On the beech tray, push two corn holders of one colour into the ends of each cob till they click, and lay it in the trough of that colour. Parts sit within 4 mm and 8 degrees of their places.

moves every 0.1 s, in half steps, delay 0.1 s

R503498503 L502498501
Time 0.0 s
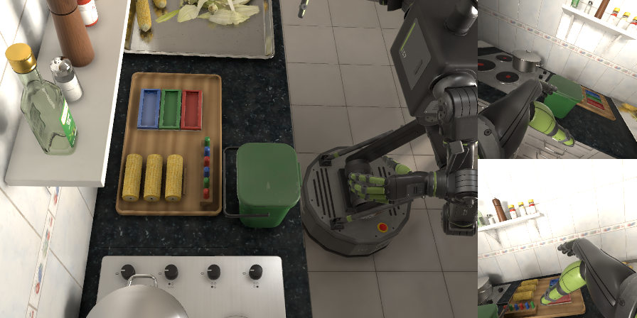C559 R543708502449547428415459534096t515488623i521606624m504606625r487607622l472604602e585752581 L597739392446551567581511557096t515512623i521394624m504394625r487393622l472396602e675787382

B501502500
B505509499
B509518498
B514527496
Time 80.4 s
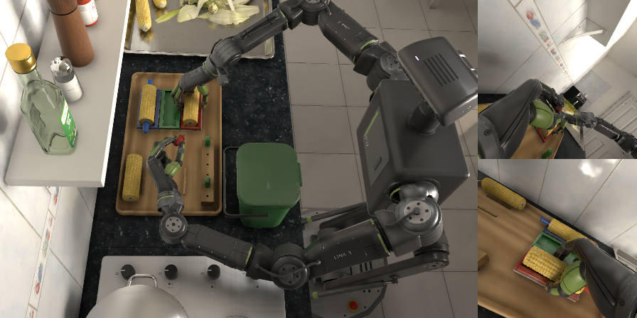C559 R481797478497598479400496495056t515511624i524582625m506582625r490541564l478540558e571733528 L475751410542496591590518460008t515465624i523444625m506440625r490457556l478458551e549767337

Rr500499501l501500501
Rr500499501
R503498497500504500500t500504500i500498500m500498500l501499501
R505500497498510501500t501515499i499493500m500493499r500500498l500500499
R505502497498510501500t502523497i499489499m500489498r500500497l500500497
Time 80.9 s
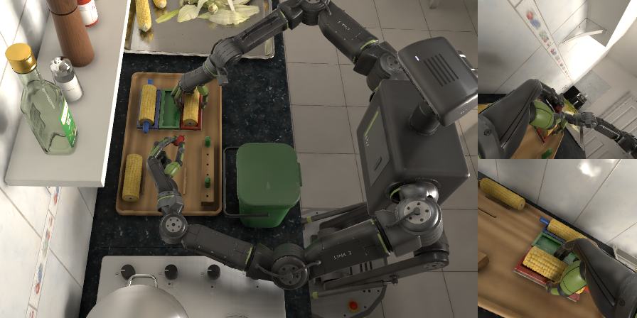C559 R481796478496598479400496497054t515512624i524581625m506582626r490540566l479539559e571733528 L475751410542496591590518460008t515465624i523444625m506440625r490457556l478458551e549767337

Rt502531492i499483497m500484495l501500497
Rt503532491i499486497m499483495r500500497l501501497
Rr500500497
Rl500500498
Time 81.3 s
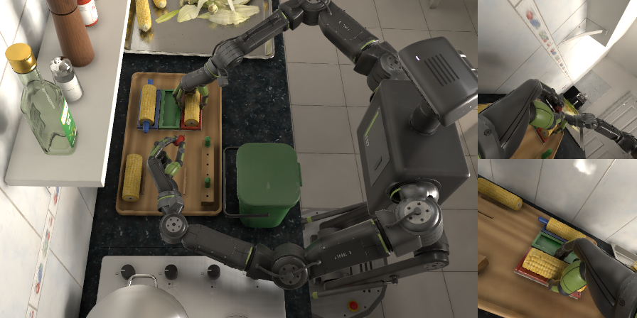C559 R481797478496597478400496500044t515518624i523572625m506581625r490540562l479540556e571733528 L475751410542496591590518460008t515465624i523444625m506440625r490457556l478458551e549767338

Rr500500497l500500498
Rm500482495l500500498
hold
Rr500501498l500501498
hold
R501488498
R501470498r499501498l500501499e499482498 Lt499482494
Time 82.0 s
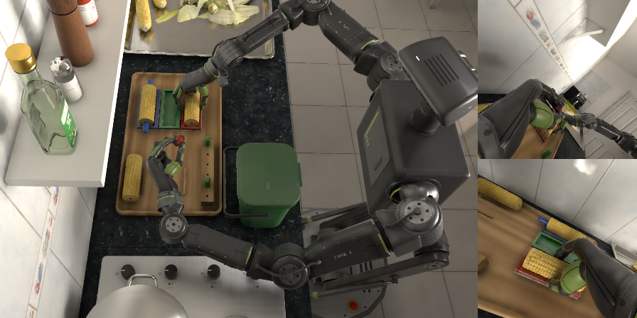C559 R481797478496597478400496500043t515518624i523572625m506581625r490540558l479541552e571733528 L475751410542496591590518460008t515465624i523444625m506440625r490457556l478458551e549767338

R502446493495502497500
R505430486487504489500t503534490i499486497m499481495
R512438474478506481500i498481496r500502499
R512446460474506478500
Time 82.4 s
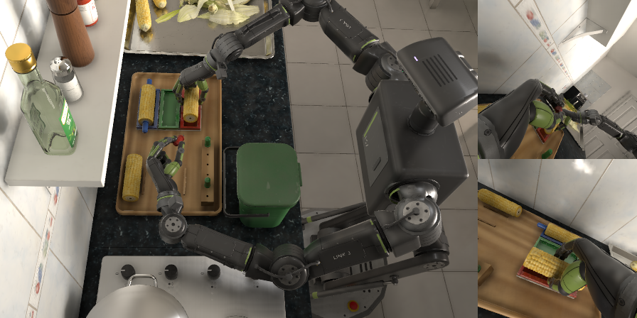C559 R482788477499596474400500502039t514521624i524574625m506575624r490541556l478542551e572729528 L475751410542496591590518460008t515465624i523444625m506440625r490457556l478458551e549767337

R514454451473506476500
R515462446473506476500
R516468442473506476500
R516472442474508478500
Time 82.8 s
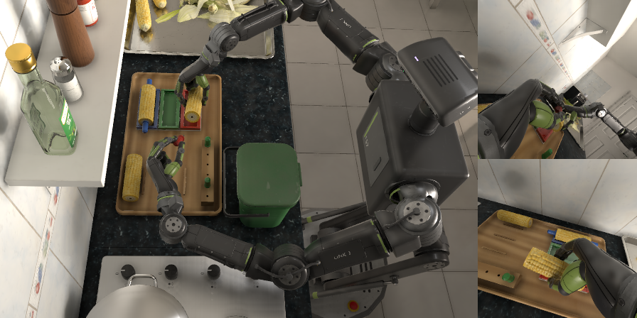C559 R485779466514588455402518505038t514520624i523574625m506575625r490543556l478542551e569728526 L475751410542496591590518460008t515465624i523444625m506440625r490457556l478458551e549767337

R513472439474508478500e476498479
R509472440473508476500e473498476
R505474441475506476500e472498472
R501476442476506477500
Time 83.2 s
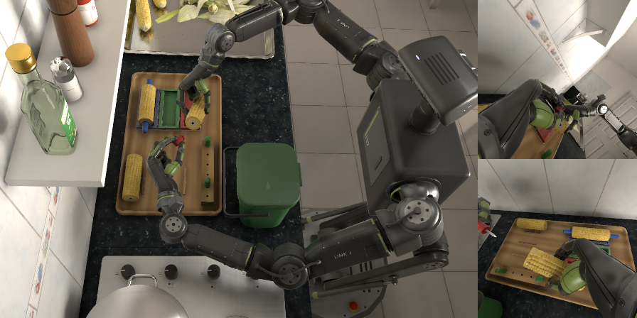C559 R487772453525574437407536505038t514520624i523574625m506575625r490543556l478542551e565727522 L475751410542496591590519460008t515465624i523444625m506440625r490457556l478458551e549766338

R497472447479506485500
R493474458490504492500
R495482474
R499488488500500500500
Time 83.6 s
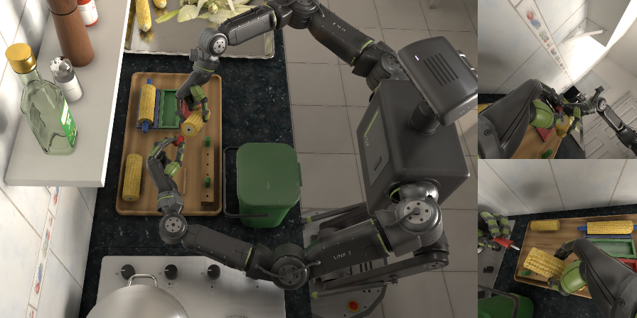C559 R487767442531561427412547503038t514521624i523574625m506575625r490543556l478542551e560728517 L475751410542496591590518460008t515465624i523444625m506440625r490457556l478458551e549766337

hold
hold
R502498499
L507496502499498502500
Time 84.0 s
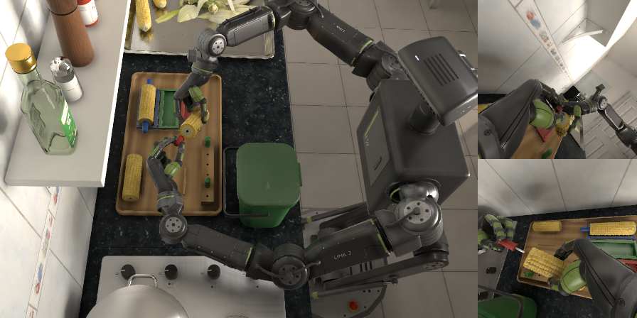C559 R486766441531561427412548503038t514521624i523574625m506575625r490543556l478542551e559727516 L475751410542496591590518460008t515465624i523444625m506440625r490457556l478458551e549766337

L515494509497494505500
L517494510497492505500
hold
L506496500
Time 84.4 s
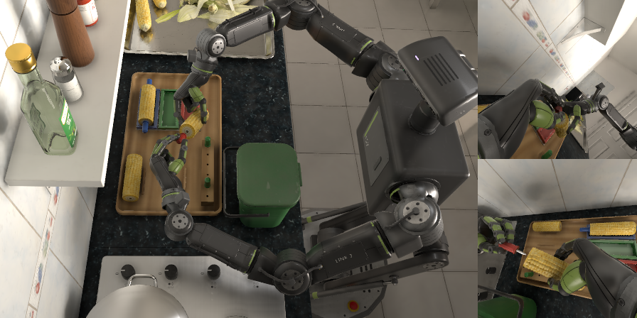C559 R486767441531561427412548503038t514521624i523574625m506575625r490543556l478542551e559727516 L477751412538499592591520463008t515465624i523444625m506440625r490457556l478458551e551768335

L504498499
hold
L504498499
L504500501
L505502503
